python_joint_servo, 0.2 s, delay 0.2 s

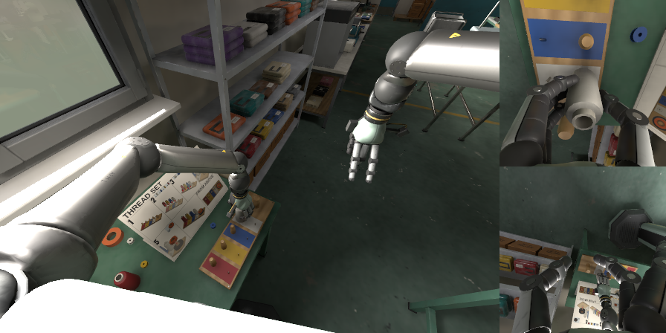R joints 120 32 -123 86 -74 25 -40, 607 -249 1221, 3 0 -100, -100 0 -3, 34, tips 0 -27 145, 23 103 129, 0 25 147, -23 102 130. L joints 73 20 -108 78 -63 -11 37, 521 117 889, 0 1 -100, 35 94 1, 40, tips 0 30 145, 23 -14 146, 0 -28 146, -23 -18 147. Torso joints 923. Base. Camera 134 12 1648, 65 11 -75, 16 -99 0
right.servo_j([2.088, 0.554, -2.152, 1.494, -1.296, 0.428, -0.693])
right.gripper.move(0.034)
right.move_thumb(0.000, -0.027, 0.145)
right.move_index(0.023, 0.103, 0.129)
right.move_middle(0.000, 0.025, 0.147)
right.move_ring(-0.023, 0.102, 0.130)
left.servo_j([1.278, 0.357, -1.894, 1.358, -1.105, -0.185, 0.644])
left.gripper.move(0.040)
left.move_thumb(0.000, 0.030, 0.145)
left.move_index(0.023, -0.014, 0.146)
left.move_middle(0.000, -0.028, 0.146)
left.move_ring(-0.023, -0.018, 0.147)
torso.move(0.923)
base.move(0.000, 0.000, 0.000)

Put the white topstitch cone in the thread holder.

right.servo_j([2.089, 0.555, -2.151, 1.496, -1.297, 0.428, -0.692])
right.move_index(0.023, 0.103, 0.128)
right.move_ring(-0.023, 0.103, 0.129)
left.gripper.move(0.042)
left.move_thumb(0.000, 0.031, 0.145)
left.move_index(0.023, -0.016, 0.146)
left.move_middle(0.000, -0.029, 0.146)
left.move_ring(-0.023, -0.019, 0.147)
